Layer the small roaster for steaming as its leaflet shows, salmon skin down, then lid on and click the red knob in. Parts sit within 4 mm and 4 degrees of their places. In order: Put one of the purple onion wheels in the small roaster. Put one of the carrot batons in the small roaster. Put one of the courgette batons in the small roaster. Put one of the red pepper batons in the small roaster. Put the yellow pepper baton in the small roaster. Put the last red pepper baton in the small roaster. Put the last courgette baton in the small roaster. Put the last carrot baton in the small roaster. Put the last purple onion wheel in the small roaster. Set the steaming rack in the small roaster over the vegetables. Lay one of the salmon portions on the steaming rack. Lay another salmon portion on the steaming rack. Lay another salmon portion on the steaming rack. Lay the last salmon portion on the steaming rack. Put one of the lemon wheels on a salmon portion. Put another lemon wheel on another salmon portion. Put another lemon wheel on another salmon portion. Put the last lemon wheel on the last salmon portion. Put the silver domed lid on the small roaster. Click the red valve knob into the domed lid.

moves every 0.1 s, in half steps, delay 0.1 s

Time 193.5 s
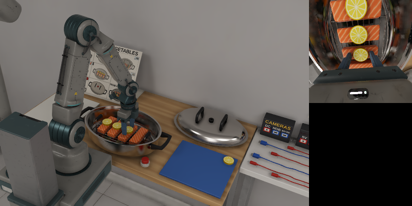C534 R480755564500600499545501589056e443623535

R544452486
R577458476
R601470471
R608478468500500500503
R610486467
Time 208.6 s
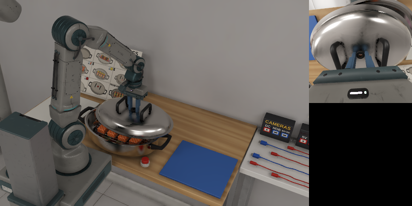C534 R486729568500600500411500545026e437619518

R500496500
hold
hold
hold
R482496499
R462500498
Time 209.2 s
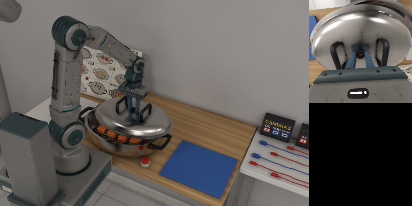C534 R486729568500600500411500545026e437619518

R448504497
R448510497500498500500
R458516499
R471518498
R485518500
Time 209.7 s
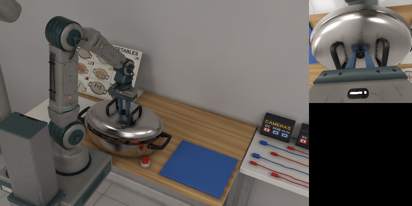C534 R475732568500600500411500545026e432618515

R495518498
R499518498
R501520497500500500518
R500512500
hold
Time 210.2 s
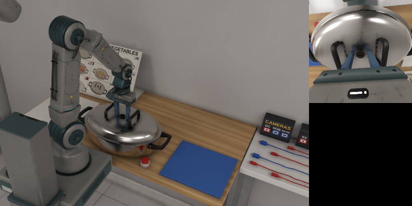C534 R474738568500600500410500545044e434618517

hold
hold
hold
R502480499
R502458499
R507432490503492501500
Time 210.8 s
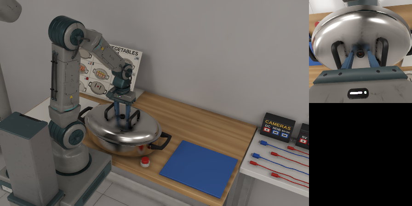C534 R474735568500600500410500545044e434618517

R514422478503484501500
R531434453504478498500
R547458430504474498500
R556482415506472499500
R560496411506472499500
